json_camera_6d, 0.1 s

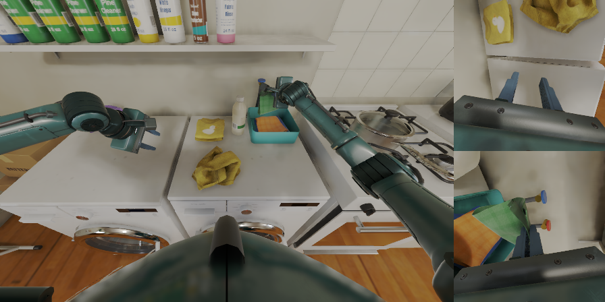R 211 -258 666, -1 -38 92, 2 -92 -38, 4. L -244 -35 501, 16 20 97, -22 96 -16, 40. Base. Head 0 45. Camera 1358, 0 -71 -71
{"right": {"position": [0.211, -0.258, 0.666], "rotation": [-1.000, -0.015, -0.016, 0.020, -0.925, -0.380], "gripper": 0.004}, "left": {"position": [-0.244, -0.035, 0.501], "rotation": [0.963, 0.188, -0.193, -0.221, 0.962, -0.163], "gripper": 0.040}, "base": [0.000, 0.000, 0.000], "head": [0.000, 0.784]}

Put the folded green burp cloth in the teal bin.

{"right": {"position": [0.214, -0.274, 0.697], "rotation": [-1.000, -0.016, -0.018, 0.022, -0.916, -0.401], "gripper": 0.000}, "left": {"position": [-0.244, -0.035, 0.501], "rotation": [0.963, 0.188, -0.194, -0.221, 0.962, -0.163], "gripper": 0.040}, "base": [0.000, 0.000, 0.000], "head": [0.000, 0.784]}
